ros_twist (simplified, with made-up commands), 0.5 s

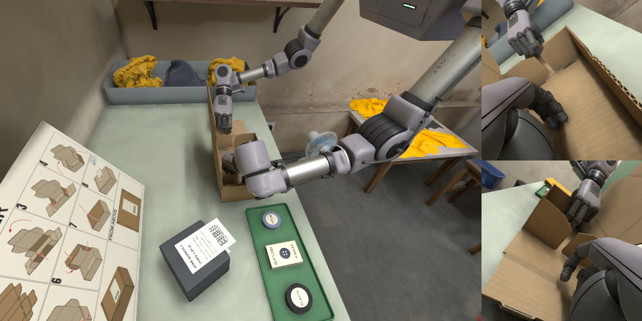R 452 -173 6, 6 23 -97, 23 94 24, 28, tips 16 17 108, 24 76 110, 5 44 74, -11 40 66, -27 37 60. L 470 94 17, 1 -1 -100, -3 100 -1, 55, tips 15 -13 124, 24 -82 126, 5 -83 125, -11 -40 66, -27 -38 60. Base. Camera 628 547 566, -23 -68 -70, -96 26 7

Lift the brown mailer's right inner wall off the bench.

right_twist: {linear: {x: 0.002, y: 0.024, z: 0.058}, angular: {x: 0.16, y: -0.04, z: 0.00}}
right_gripper: {position: 0.028}
right_thumb: {thumb_x: 0.000, thumb_y: 0.000, thumb_z: 0.000}
right_index: {index_x: 0.000, index_y: 0.000, index_z: 0.000}
right_middle: {middle_x: 0.000, middle_y: 0.000, middle_z: 0.000}
right_ring: {ring_x: 0.000, ring_y: 0.000, ring_z: 0.000}
right_little: {little_x: 0.000, little_y: 0.000, little_z: 0.000}
left_twist: {linear: {x: 0.000, y: 0.000, z: 0.000}, angular: {x: 0.00, y: 0.00, z: 0.00}}
left_gripper: {position: 0.051}
left_thumb: {thumb_x: 0.000, thumb_y: 0.000, thumb_z: 0.000}
left_index: {index_x: 0.000, index_y: 0.000, index_z: 0.000}
left_middle: {middle_x: 0.000, middle_y: 0.004, middle_z: -0.001}
left_ring: {ring_x: 0.000, ring_y: 0.000, ring_z: 0.000}
left_little: {little_x: 0.000, little_y: 0.000, little_z: 0.000}
cmd_vel: {linear: {x: 0.000, y: 0.000}, angular: {z: 0.000}}
